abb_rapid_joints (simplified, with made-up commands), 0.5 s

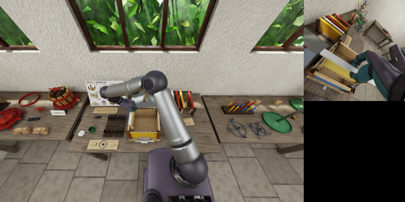R joints -28 57 36 73 133 -95 -18, 444 313 1106, 0 0 -100, -1 -100 0, 15, tips 14 32 124, 24 62 125, 6 63 125, -10 43 56, -22 42 51. Torso joints 880. Base. Head 0 52. Camera 17 156 1759, 61 0 -79, 0 -100 0
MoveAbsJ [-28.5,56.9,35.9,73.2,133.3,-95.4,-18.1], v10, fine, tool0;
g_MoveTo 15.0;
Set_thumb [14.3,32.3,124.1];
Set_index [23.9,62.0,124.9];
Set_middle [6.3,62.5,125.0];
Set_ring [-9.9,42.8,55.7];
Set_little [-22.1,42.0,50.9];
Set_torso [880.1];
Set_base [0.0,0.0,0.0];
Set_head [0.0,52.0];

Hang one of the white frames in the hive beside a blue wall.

MoveAbsJ [-30.5,67.8,32.2,70.1,130.5,-88.1,-14.1], v200, fine, tool0;
g_MoveTo 0.3;
Set_thumb [16.2,48.3,119.1];
Set_index [22.4,54.8,122.1];
Set_middle [5.6,54.5,121.4];
Set_ring [-10.1,42.1,56.2];
Set_little [-21.7,42.0,51.1];
Set_base [0.0,0.1,0.0];
